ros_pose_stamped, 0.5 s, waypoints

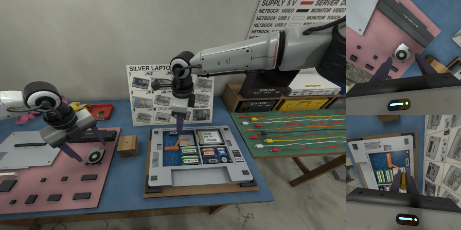R 492 -31 929, 0 0 -100, 98 -18 0, 17. L 404 318 889, 0 0 -100, 75 -67 0, 82. Base. Head 0 45. Camera 150 0 1335, 71 0 -71, 0 -100 0
right_pose: {position: {x: 0.4916, y: -0.0306, z: 0.9287}, orientation: {x: 0.769, y: 0.640, z: -0.002, w: 0.000}}
right_gripper: {position: 0.0170}
left_pose: {position: {x: 0.4036, y: 0.3183, z: 0.8895}, orientation: {x: 0.913, y: 0.409, z: 0.002, w: 0.001}}
left_gripper: {position: 0.0822}
base: {forward: 0.0000, left: 0.0000, turn_left: 0.000}
head: {pan: -0.001, tilt: 0.785}

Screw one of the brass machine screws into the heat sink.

right_pose: {position: {x: 0.4928, y: -0.0317, z: 0.9343}, orientation: {x: 0.730, y: 0.683, z: -0.001, w: 0.001}}
right_gripper: {position: 0.0000}
left_pose: {position: {x: 0.4042, y: 0.3182, z: 0.8892}, orientation: {x: 0.913, y: 0.409, z: 0.001, w: 0.001}}
base: {forward: 0.0000, left: -0.0001, turn_left: 0.000}
head: {pan: -0.002, tilt: 0.785}
